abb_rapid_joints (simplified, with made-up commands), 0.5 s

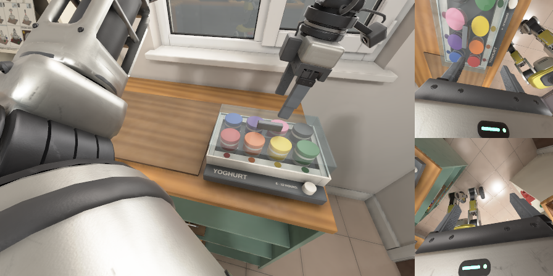R joints 151 69 -121 122 -60 102 -129, 310 -290 285, 0 0 -100, 0 -100 0, 110. L joints 124 34 -109 97 -62 96 0, 420 160 257, -7 12 -99, -84 -54 0, 80. Torso joints 390. Base. Head 46 45. Camera 97 58 445, 49 50 -71, 72 -70 0
T_ROB_R: MoveAbsJ [150.5,69.3,-121.4,122.4,-59.7,101.9,-129.5], v10, fine, tool0;
T_ROB_R: g_MoveTo 110.0;
T_ROB_L: MoveAbsJ [124.0,33.6,-108.9,96.7,-62.1,96.2,0.4], v10, fine, tool0;
T_ROB_L: g_MoveTo 80.3;
Set_torso [390.1];
Set_base [0.0,0.0,0.0];
Set_head [45.7,45.3];

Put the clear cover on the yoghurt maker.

Stop;
